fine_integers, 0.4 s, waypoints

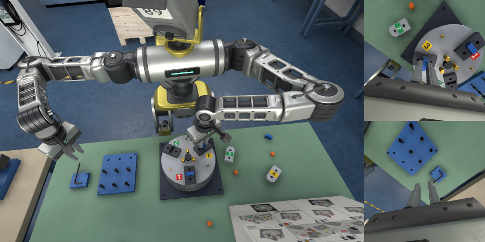R 289 -401 182, 0 0 -100, 86 -52 0, 20. L 274 53 136, -1 0 -100, 48 -88 0, 11. Base. Camera 610 -21 757, -59 0 -81, 9 99 -6
28920,-40061,18170,-27342,-15448,76,1974,27373,5253,13577,30430,7746,-110,1113,0,0,0

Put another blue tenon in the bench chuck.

28980,-40074,18209,-27374,-15470,73,1974,27376,5239,12725,30431,7729,-94,13,18,4,7
